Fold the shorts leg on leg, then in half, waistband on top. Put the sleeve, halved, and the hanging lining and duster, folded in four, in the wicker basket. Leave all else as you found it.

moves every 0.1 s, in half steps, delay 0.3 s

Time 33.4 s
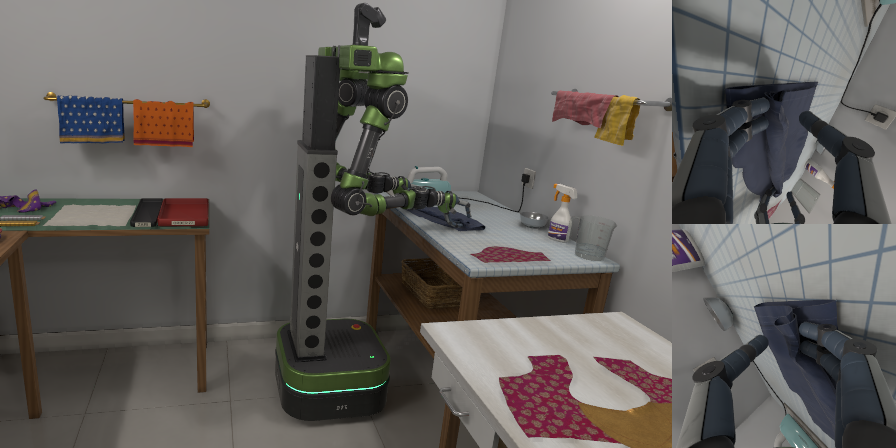C518 R642654765571566524432574499037t500472646i512526647m488526647e518625705 L601654824572566524558425533036t500527646i512474647m488474647e487619861

R495494496t500494500i500506500m500506500 L495492499t500506500i500494500m500494500
R495494496t500496500i500504500m500503500 L495492499t500503500i500497500m500497500
R494494497t500494500i500506500m500506500 L493492500t500506500i500494500m500494500
R494494497 L493494500m500495500
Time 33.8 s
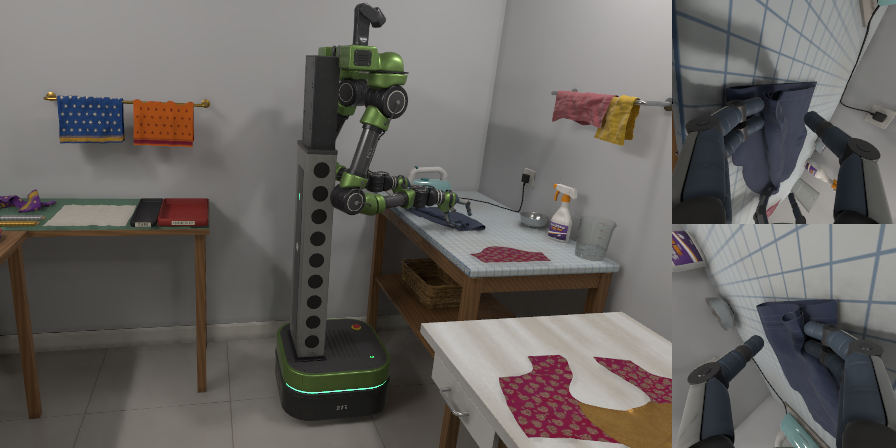C518 R641653764571566524432574499047t500468646i512531647m488531647e517624704 L600653824572566524558425533046t500532646i512469647m488469647e487618861

hold
L497498499
Lt500501500
hold
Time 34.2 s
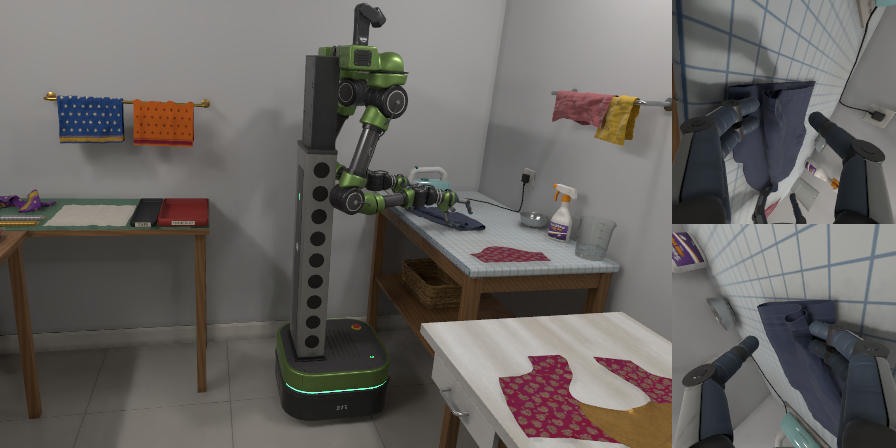C518 R640652764571566524432574499058t500462646i512537647m488537647e516624704 L599652824572566524558425533057t500538646i512463647m488463647e487618863

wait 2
R498498501499500503500t500499500i500501500m500501500 L501500497499500503500t500501500i500498500m500499500
R499498503499502505500 L502500496499500505500
R499498505498502508500t500498500i500502500m500502500 L504498495496498509500t500502500i500498500m500498500
R499500505497502511500m500502500 L507500496495498512500i500498500
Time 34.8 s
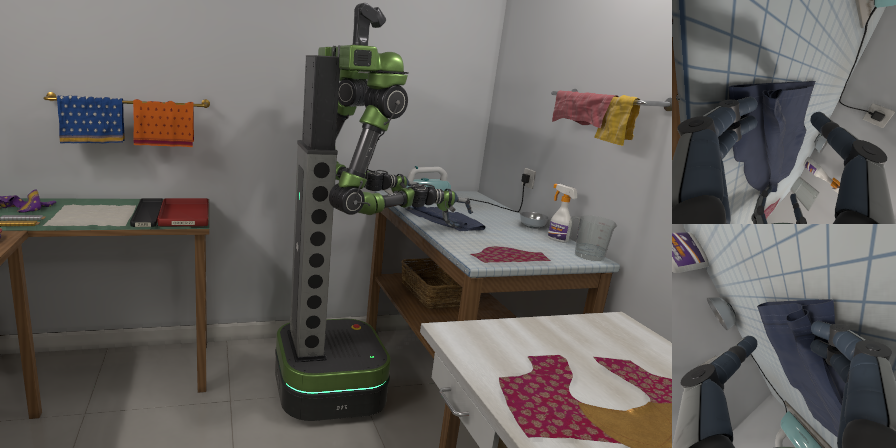C518 R640652764571566524432573499060t500461646i512538646m488538647e516624704 L599652824571566524558425533060t500539646i512462647m488462647e487618863

R496500509496502516500t500497500i500503500m500503500 L509500495495498515500t500503500i500497500m500497500
R495500512496502521500 L512500493492498518500
R495500515493504525500t500497500i500503500m500503500 L513500490491496521500t500503500i500497500m500497500
R496502514494504526500 L513500490491496524500
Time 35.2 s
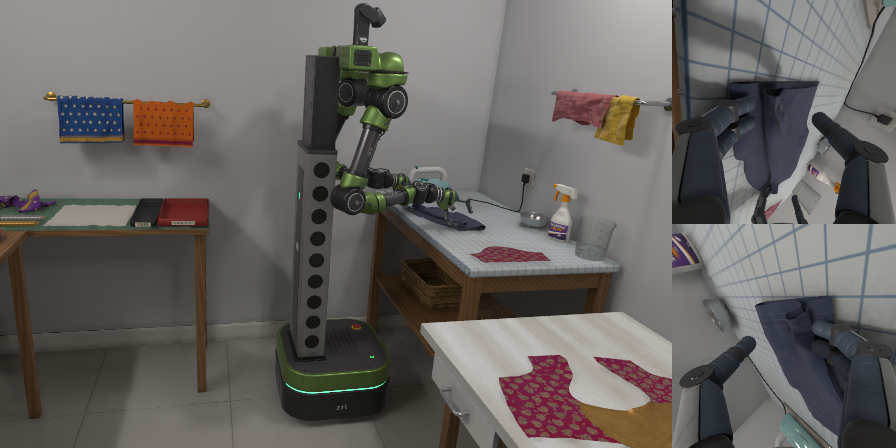C518 R640652765567570522428569499064t500459646i512540646m488540647e518625704 L600652823567571523562430535064t500541646i512460647m488460647e487619860

R496504514493504527500t500497500i500503500m500503500 L513500490490496527500t500503500i500497500m500497500
R496502514493504527500t500498500 L511502491490496527500
R495502515493502527500t500498500i500503500m500503500 L511502491490496527500t500502500i500498500m500497500
R495502515493502527500i500502500m500502500 L511502491491496524500m500498500
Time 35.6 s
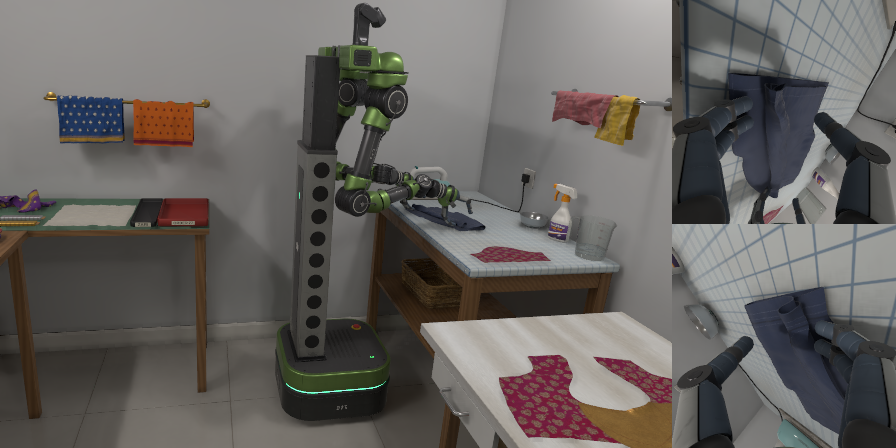C518 R639652766559579519420560498069t500456646i512542646m488542647e522626706 L602652822558579521569439539069t500543646i512458647m488458647e488621856

R496504514494502526500t500499500 L509502492491496524500t500501500i500498500
R498504513494504526500t500499500 L509504492489496525500t500501500i500499500
R497504511494504526500 L508504493490496527500
R499504510492504526500 L508504493490496527500
